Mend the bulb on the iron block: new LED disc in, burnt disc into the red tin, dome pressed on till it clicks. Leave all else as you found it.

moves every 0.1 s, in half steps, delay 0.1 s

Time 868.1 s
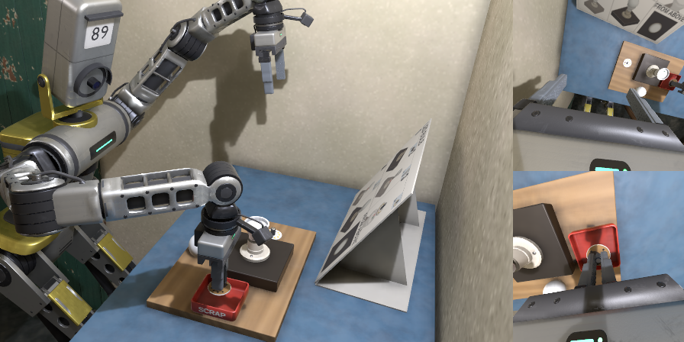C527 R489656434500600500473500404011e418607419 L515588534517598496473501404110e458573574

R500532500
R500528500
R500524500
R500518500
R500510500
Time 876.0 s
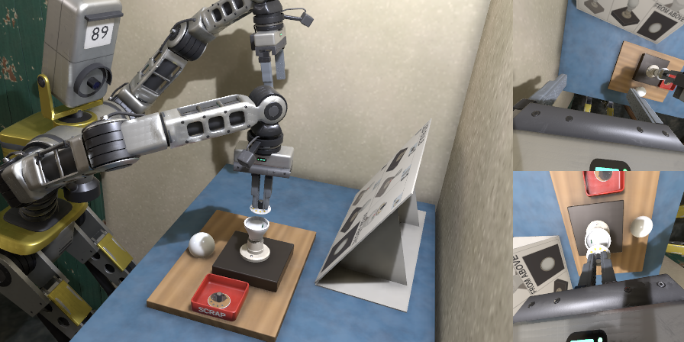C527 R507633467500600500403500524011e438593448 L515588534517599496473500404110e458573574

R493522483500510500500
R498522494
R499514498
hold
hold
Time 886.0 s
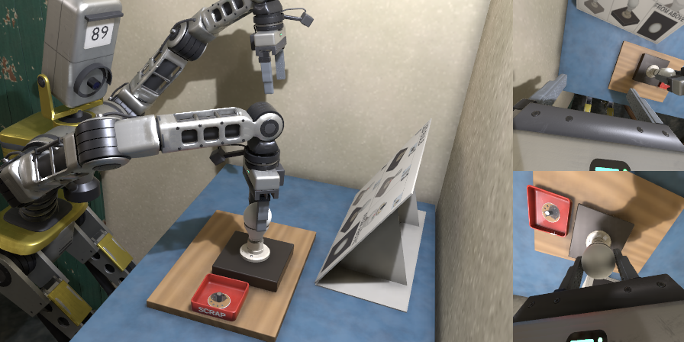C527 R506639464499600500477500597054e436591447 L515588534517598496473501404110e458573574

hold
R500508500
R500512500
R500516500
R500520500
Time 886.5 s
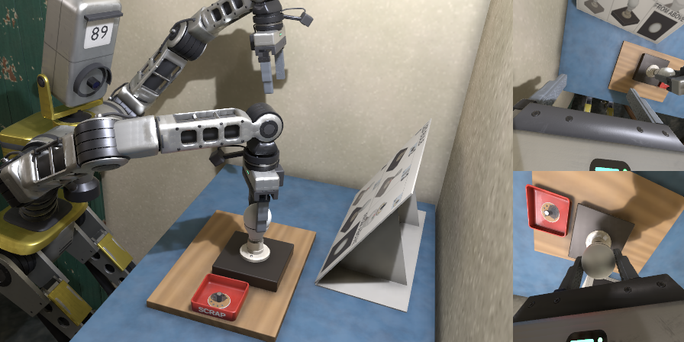C527 R506639464500600500477500597054e436591447 L514588534517598496473501404110e458573574

R500524500
R500528500
hold
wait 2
R500518500
R500510500
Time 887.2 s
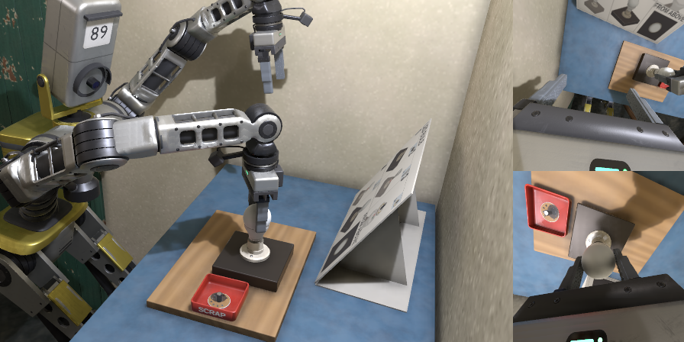C527 R506639464501600500477500597054e436591446 L514588534517598496473500404110e458573574

R500506500
R501500502
R501498502
hold
hold
R500498500500500500526
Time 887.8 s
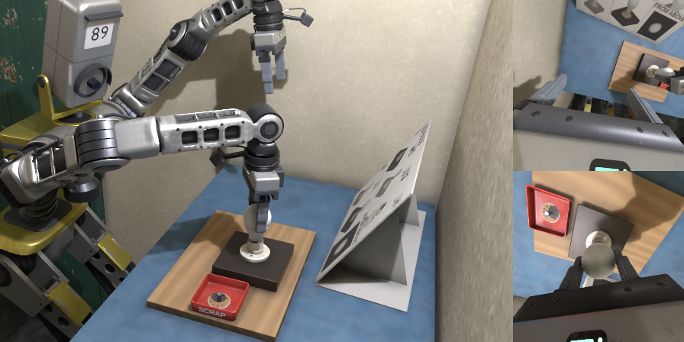C527 R506639464499600500477500597054e436591447 L515588534517598496473501404110e458574574

hold
hold
hold
R500492500500500500510
R500476500
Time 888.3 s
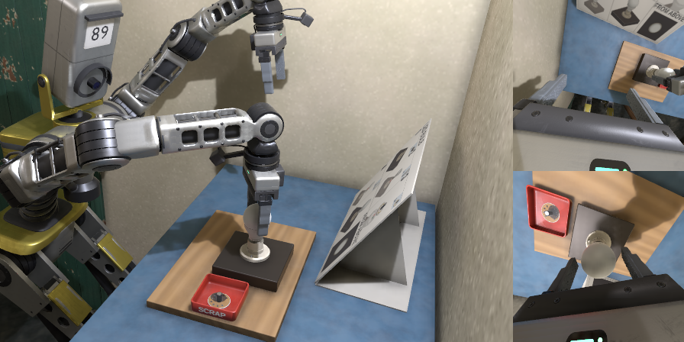C527 R506639464499600500477500597090e436591447 L515588534517598496473501404110e458573574

R498454501
R497434502
R482430502
R462438504
R450456505
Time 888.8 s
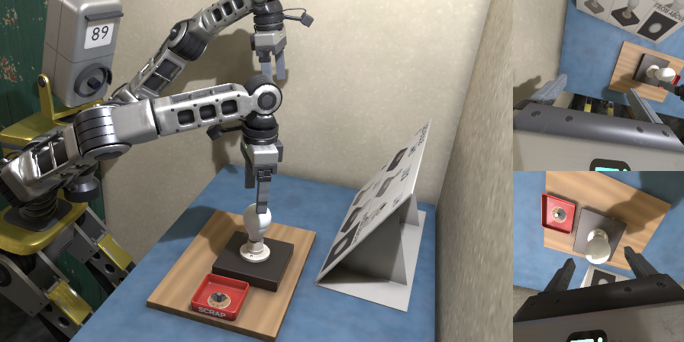C527 R502622465500600500477500597090e434586450 L515588534517599496473501404110e458573574

R447480507
R454498507
R466502504e470486481
R481500503
hold
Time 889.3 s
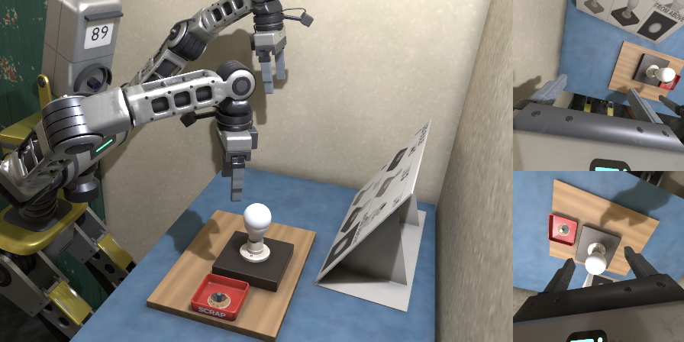C527 R491620466500600500477500597090e425581444 L515588534517598496473500404110e458574574

hold
hold
hold
hold
hold
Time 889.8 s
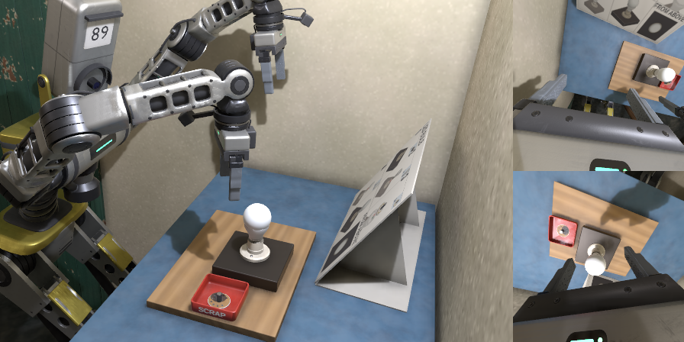C527 R491620466499600500477500597090e425581444 L515588534517598496473501404110e458574574

hold
hold
hold
hold
hold
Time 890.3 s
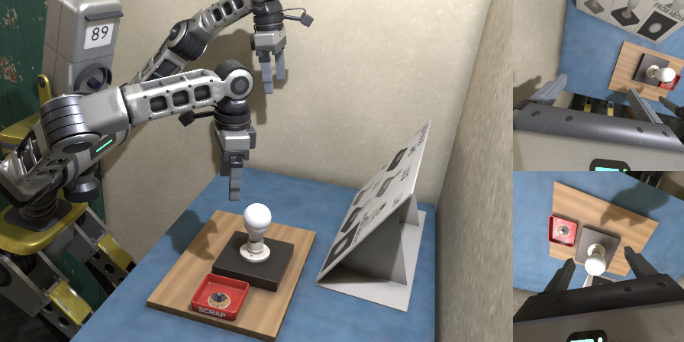C527 R491620466499600500477500597090e425581444 L515588534517598496473501404110e458574574

done
